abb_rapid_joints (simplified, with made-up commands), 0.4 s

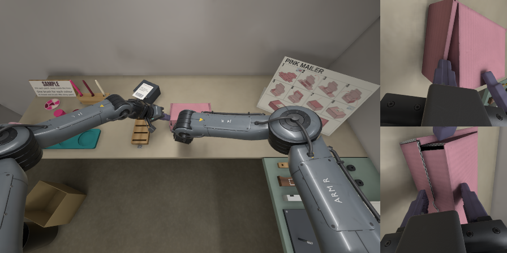R joints 86 4 -113 82 -56 -41 74, 599 26 98, 66 1 -75, 75 1 66, 58. L joints 84 35 -113 75 -26 16 143, 635 121 86, 26 -57 -78, -1 -81 59, 0. Torso joints 617. Base. Head 0 62. Camera 225 0 752, 47 0 -88, 0 -100 0
T_ROB_R: MoveAbsJ [85.8,3.9,-112.5,81.9,-56.1,-41.4,73.9], v10, fine, tool0;
T_ROB_R: g_MoveTo 58.4;
T_ROB_L: MoveAbsJ [83.9,34.5,-112.9,75.4,-26.1,15.5,142.8], v10, fine, tool0;
T_ROB_L: g_MoveTo 0.0;
Set_torso [617.3];
Set_base [0.0,0.0,0.0];
Set_head [0.0,61.9];

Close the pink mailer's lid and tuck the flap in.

T_ROB_R: MoveAbsJ [83.5,2.0,-106.6,69.9,-63.3,-21.0,66.6], v150, fine, tool0;
T_ROB_R: g_MoveTo 65.0;
T_ROB_L: MoveAbsJ [83.1,33.8,-113.6,75.1,-26.1,14.1,142.6], v30, fine, tool0;
Set_torso [616.3];
